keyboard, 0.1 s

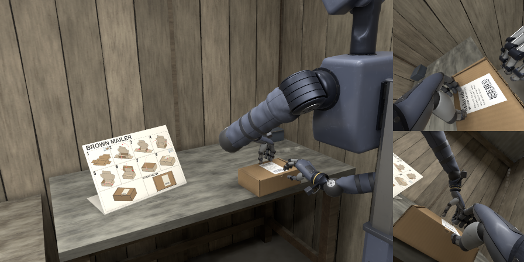R 373 627 1360, -44 52 73, -27 -85 45, 22, tips 15 29 124, 21 65 125, 4 65 125, -12 66 122, -28 68 109. L 304 617 1489, 1 100 1, -79 2 -61, 45, tips 10 -15 125, 21 -73 125, 4 -77 126, -13 -73 122, -27 -76 109. Base. Camera 1522, -1 30 96, 100 4 0

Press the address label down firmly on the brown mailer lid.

R> a1 f20 s1 k1 l1 L> a2 r2 w5 x25 thumb 1 -3 0 index 0 3 0 middle 0 4 0 ring 0 3 0 little 0 4 0
